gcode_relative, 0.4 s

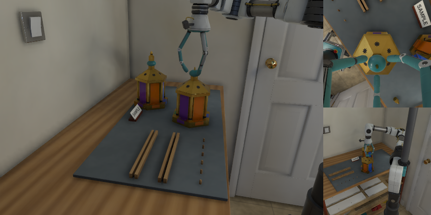R 382 -428 222, 1 -1 -100, -14 -99 0, 50, tips 0 -31 199, 27 16 199, -27 15 200. Base. Camera 915 326 441, -42 -82 -38, -89 45 2

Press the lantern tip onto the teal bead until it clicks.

G91 G1 X-70.3 Y-34.7 Z2.0 A0.1 B-0.1 C-4.3 S59.7
M100 (thumb) 0.0 -1.9 0.0
M100 (index) 1.2 1.1 0.0
M100 (middle) -1.3 1.1 0.0
